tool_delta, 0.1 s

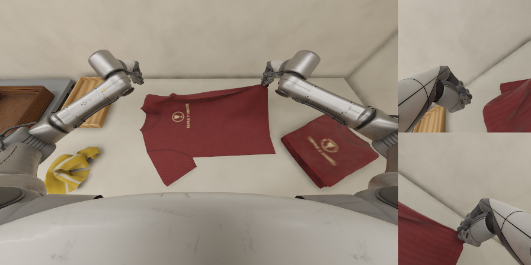R 322 485 560, 0 99 15, 0 -15 99, 0, tips 17 40 135, 25 53 135, 8 52 136, -11 51 132. L -290 484 560, -1 99 16, 0 16 -99, 0, tips 18 -47 133, 25 -53 135, 7 -48 133, -11 -51 132. Base. Head 0 60. Camera 674, 0 87 49, 100 0 0

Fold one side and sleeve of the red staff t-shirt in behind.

R500503492498500500500t505537481i495480490m497488493r500501500 L500498492502500500501t504468483i494521489m498506497r500500500 B500500500 E500500
